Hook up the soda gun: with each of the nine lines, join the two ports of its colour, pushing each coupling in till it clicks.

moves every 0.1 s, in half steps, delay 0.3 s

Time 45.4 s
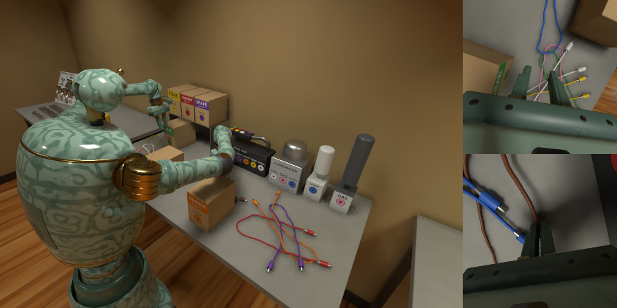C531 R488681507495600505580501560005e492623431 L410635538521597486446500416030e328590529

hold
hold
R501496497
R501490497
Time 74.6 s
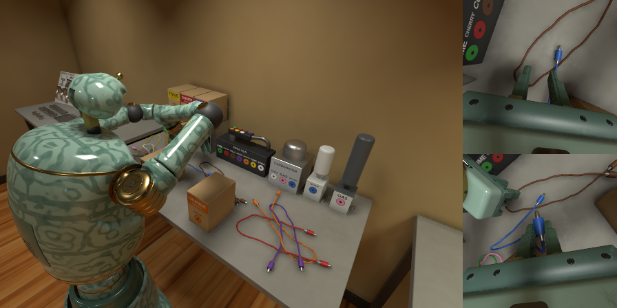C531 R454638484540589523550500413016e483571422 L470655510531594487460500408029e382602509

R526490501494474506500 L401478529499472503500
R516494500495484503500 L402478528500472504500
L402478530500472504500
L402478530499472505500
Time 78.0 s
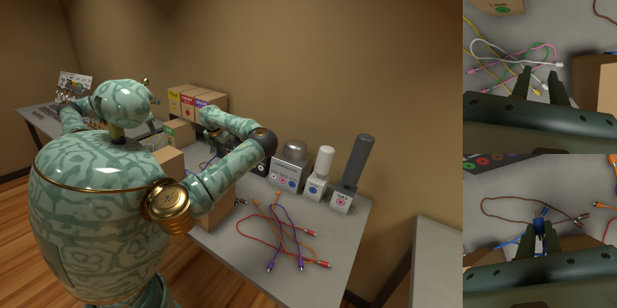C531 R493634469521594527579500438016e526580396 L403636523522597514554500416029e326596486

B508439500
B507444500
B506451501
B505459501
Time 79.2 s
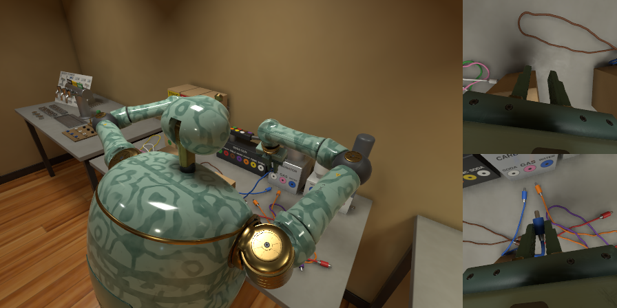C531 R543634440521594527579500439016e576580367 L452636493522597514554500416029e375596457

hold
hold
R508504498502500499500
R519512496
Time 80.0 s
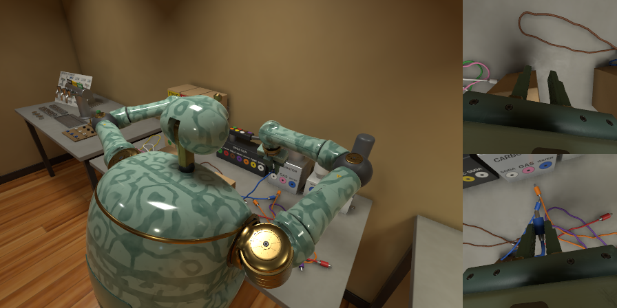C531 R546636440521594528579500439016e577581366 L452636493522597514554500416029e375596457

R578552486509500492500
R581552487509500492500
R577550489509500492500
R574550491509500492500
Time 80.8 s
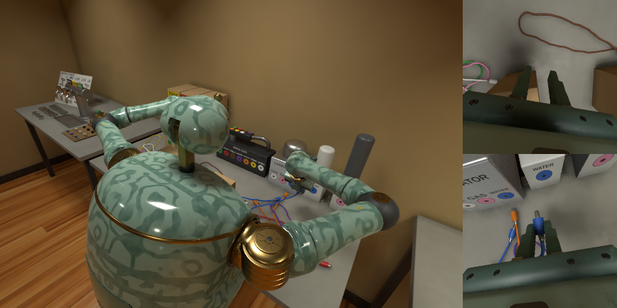C531 R577657436531586540579500439016e590600349 L452636493522597514554500416029e375596457

R521536524
R515528521
R509520515
R508512509
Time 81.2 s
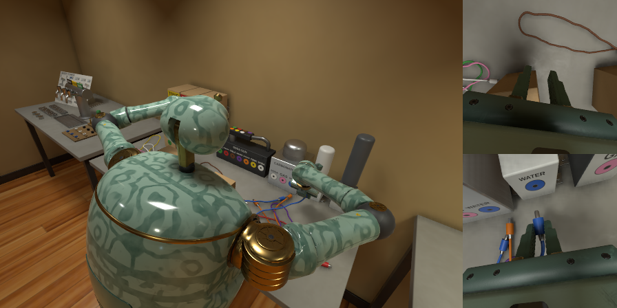C531 R586667440532585542579500439016e590608348 L452636493522597514554500416029e375596457

hold
hold
hold
R514496508501500497500
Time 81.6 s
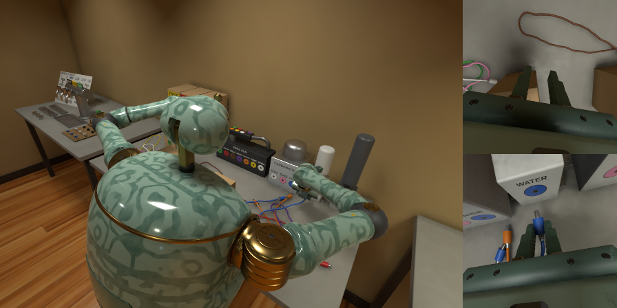C531 R588672443532585542579500439016e589611351 L452636493522597514554500416029e375596457

R526494517501498497500
R522496517
R514498515500500500500
R510498513
R509498511
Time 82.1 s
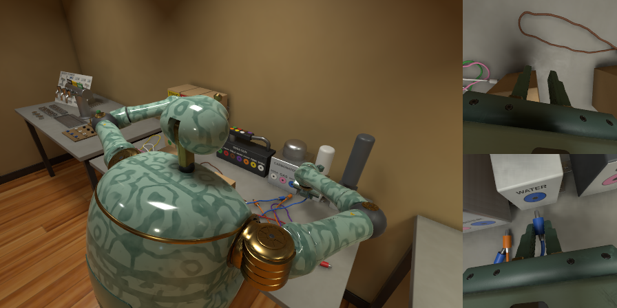C531 R591671445533585542579500439016e588611352 L452636493522597514554500416029e375596457

R509498511
R509498511
R506498506
R505498504
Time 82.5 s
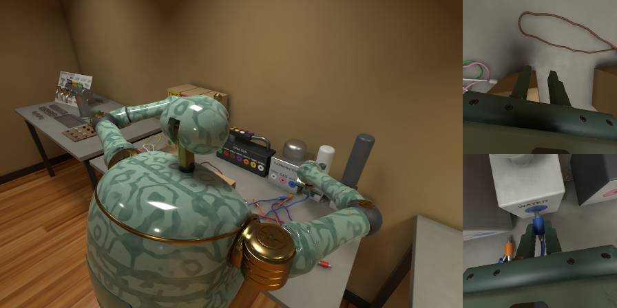C531 R594671448533585542579500439016e587611354 L452636493522597514554500416029e375596457

hold
hold
R509498511
R515498517
R516498519
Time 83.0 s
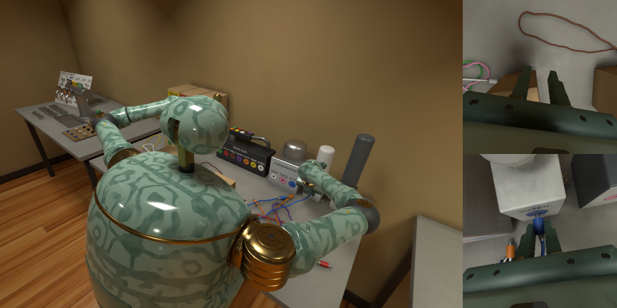C531 R594671449532585542579500439016e587612355 L452636493522597514554500416029e375596457

R518498522
R518498522
hold
hold
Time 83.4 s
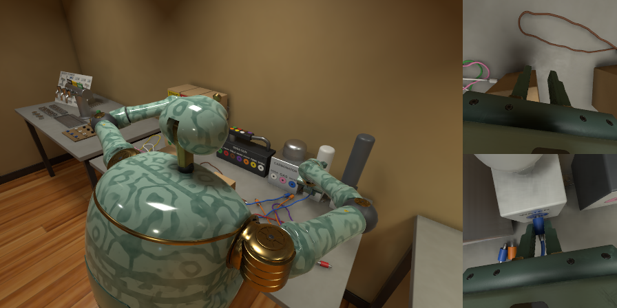C531 R595671450531586541579500439016e586612357 L452635493522596514554500416029e375596457

R514498515
hold
R509498511
R503498501
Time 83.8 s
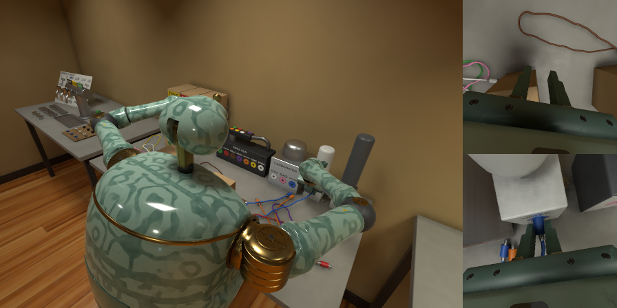C531 R596671451531586540579499439016e585612358 L452635493522596514554500416029e375596457

R498498497
R496498498
R496498498
hold
hold
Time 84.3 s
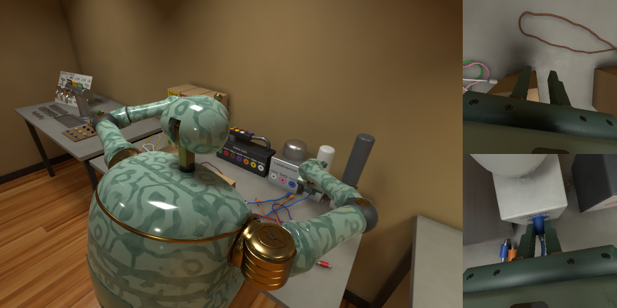C531 R596671451532585542579500439016e586612357 L452636494522597514554500416029e375596457

R499498498
hold
hold
hold
R499498498
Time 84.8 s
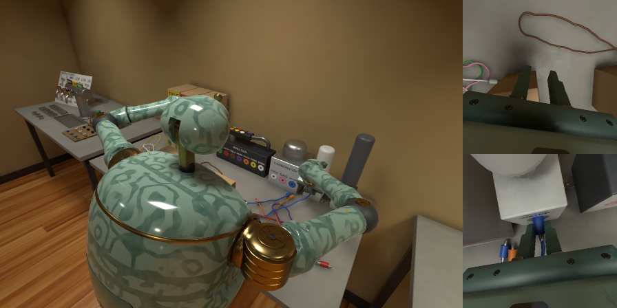C531 R596671451533585542579500439016e586612356 L452636493522597514554500416029e375596457

hold
hold
hold
R499498498500500500512
R498498497
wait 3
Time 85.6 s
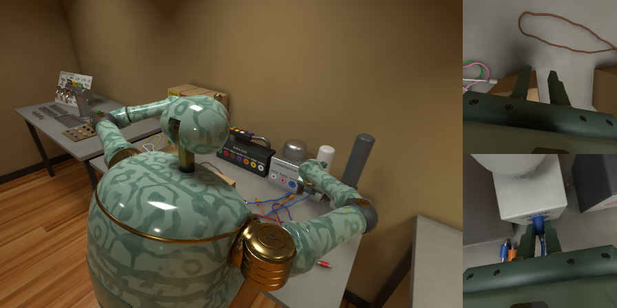C531 R596671451533585542579500439021e586612356 L452636493522597514554500416029e375596457

R499498498
R498498497
R497492495
R493486492
R486474485
R480464475498500501500
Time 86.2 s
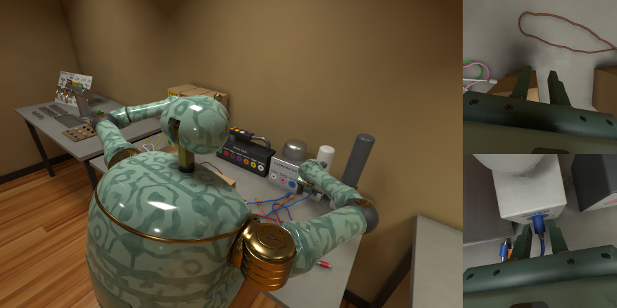C531 R595671450533585542579500439028e586612356 L452636493522597514554500416029e375596457

R471454463496500505500
R463452457491502508500
R452456459489506509500
R438466467489512509497
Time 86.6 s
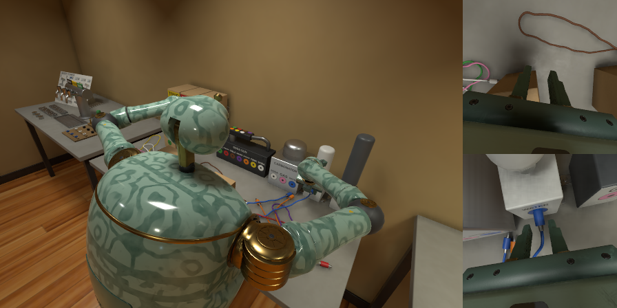C531 R593666447532585542579500439028e588609353 L452636493522597514554500416029e375596457

R428480484489520509500
R418494502491528508497
R411506518493534509500
R411510527495534508500
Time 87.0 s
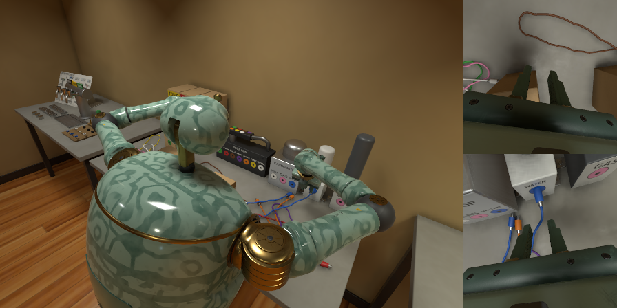C531 R582657439529589535577500436025e589602351 L452636493522597514554500416029e375596457

R422512525496530505500
R435510520498526504500
R454506513499518503500
R470504508499512503497
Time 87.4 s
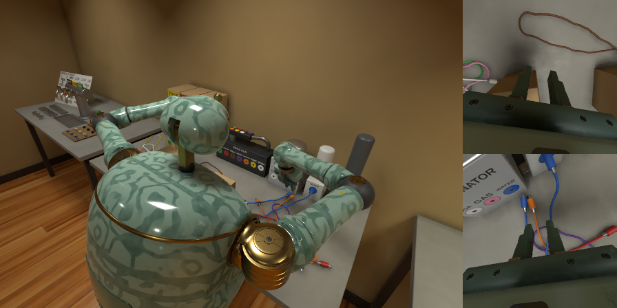C531 R564658442530593523559501420022e581597365 L452636493522597514554500416029e375596457

R486500504
hold
hold
hold
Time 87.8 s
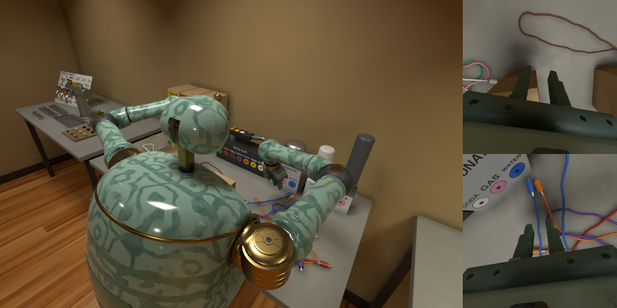C531 R553659445531594516546500411019e573596374 L452636493522597514554500416029e375596457

hold
R497508499502500496500
R496520500504498491500
R497536502507498484500
R499550503510498482500
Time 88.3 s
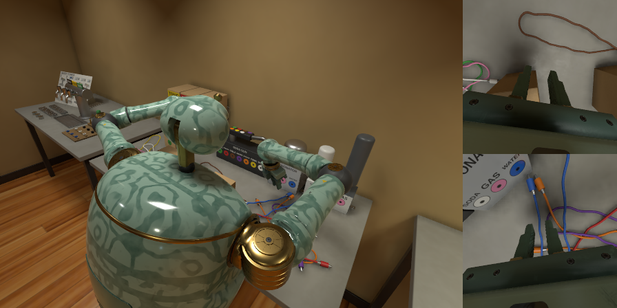C531 R553659445531594516546500411019e573596375 L452636493522597514554500416029e375596457

R506556506509498483500
R512556509506498487500
R518550510
R519542509e497524502
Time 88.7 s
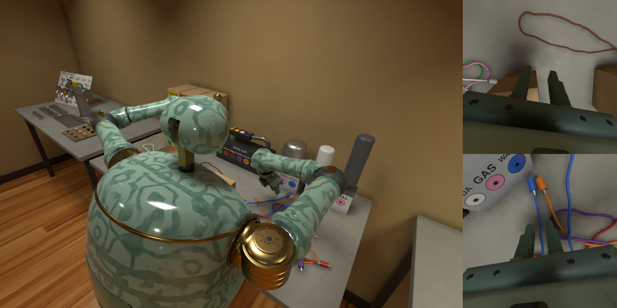C531 R552669446541589522547500412019e571599377 L452636493522597514554500416029e375596457

R517534509
R513524506
R508516502
R505508501
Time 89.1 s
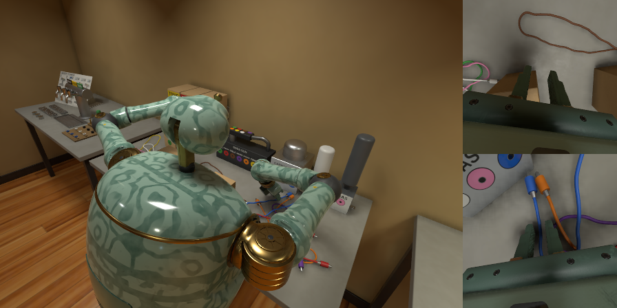C531 R556679449544587523548500412019e570607378 L452636493522597514554500416029e375596457

R503504501
hold
hold
R500502500500500500481
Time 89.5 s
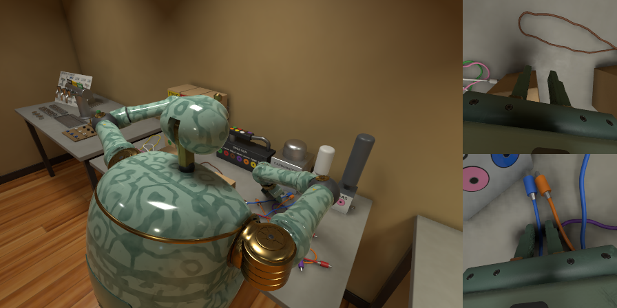C531 R558683449544587524548500412019e569609378 L452636493522597514554500416029e375596457

hold
hold
hold
hold
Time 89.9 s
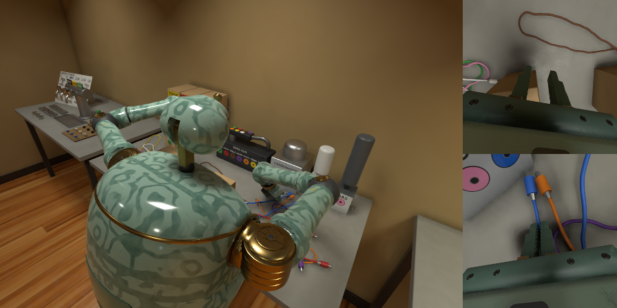C531 R558683449544587524548500412005e569609378 L452636493522597514554500416029e375596457

hold
R499494498
R494488497
R477482497
R465484495
R460496496
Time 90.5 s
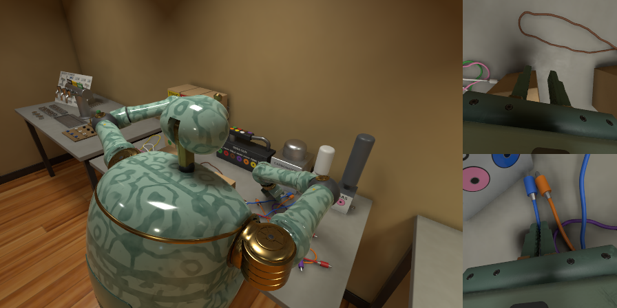C531 R557682449544587524548500412005e569609378 L452636493522597514554500416029e375596457

R465508495
R475514496
R489512497500500500510
R497508499500500500508
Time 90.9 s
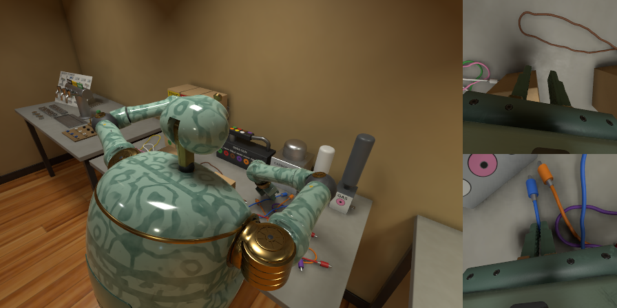C531 R550681449544587524548500412005e567607380 L452636493522597514554500416029e375596457

hold
hold
R499498498
R496492498
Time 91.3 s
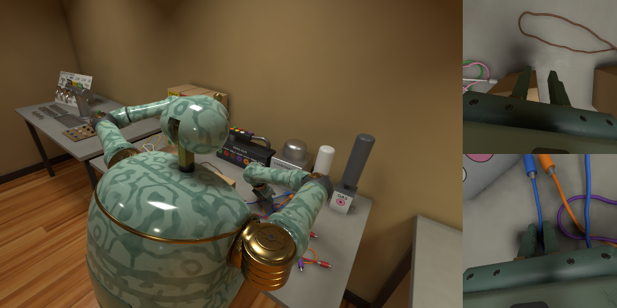C531 R548683448544587524548500412013e565609381 L452636493522597514554500416029e375596457

R494480497500500500504
R490462494
R488446491499500503509
R489430493499500505500
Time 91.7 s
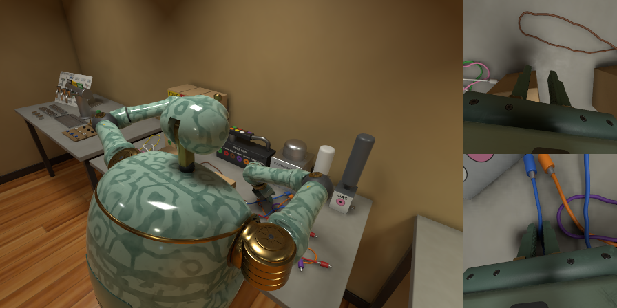C531 R547682448544587523548500412013e565609381 L452636493522597514554500416029e375596457

R490420494497500506511
R490418494496502505500
R490416494495502508509
R490420494495500508500
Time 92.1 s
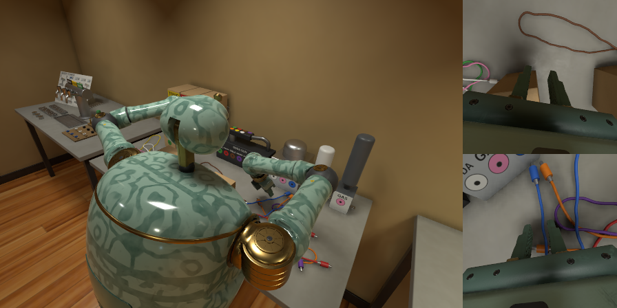C531 R545669447542588523548500412037e567601381 L452636493522597514554500416029e375596457

R492426495497500506504
R494444497498500504500
R495464496
R496484498498500501500
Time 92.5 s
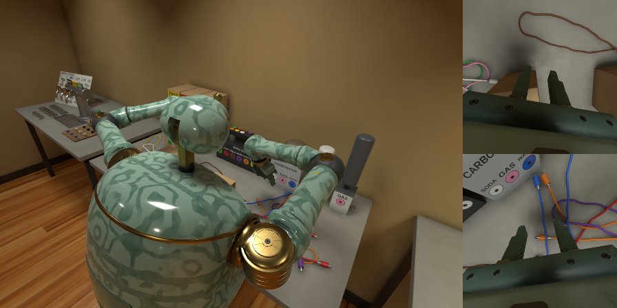C531 R543651446537590520548500412050e567590379 L452636493522597514554500416029e375596457

hold
R502500499
hold
hold
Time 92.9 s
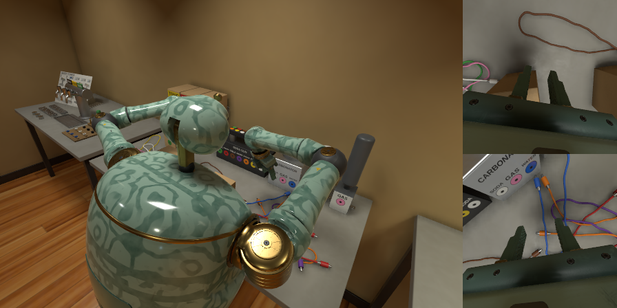C531 R542645445536591519548500412050e566584378 L452636493522597514554500416029e375596457

hold
R505510501502500499496
R511524503502500499487
R519546505502500496500
R527562507505498492489
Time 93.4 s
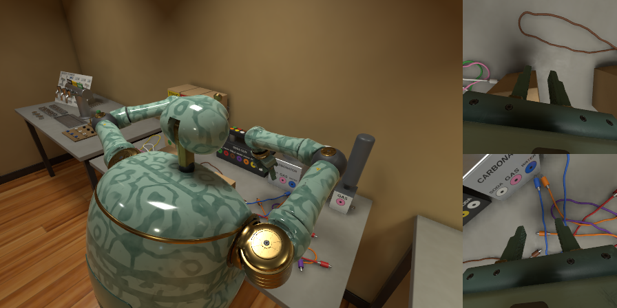C531 R542645445536591519548500412050e567584378 L452636493522597514554500416029e375596457

R533574508505498492500
R534576510505498492494
R534574510505498492500
R532572511504500495500
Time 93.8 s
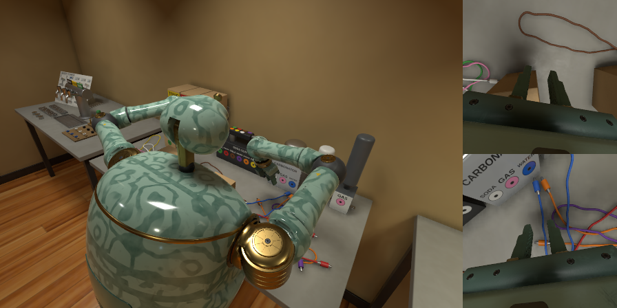C531 R547656447539589522548500412026e568591378 L452636493522597514554500416029e375596457

R530562512502500496500
R527554514
R522544513
R517534509
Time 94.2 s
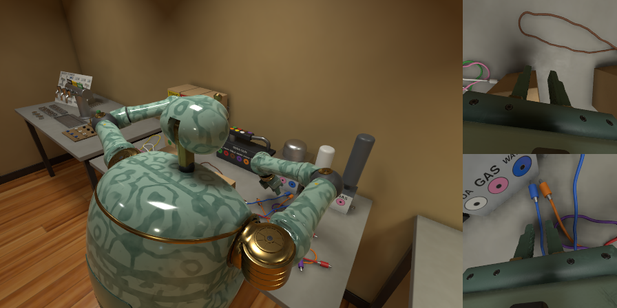C531 R555673450543587524548500412020e570602378 L452636493522597514554500416029e375596457

R510520506
R505512501
R503504501
hold
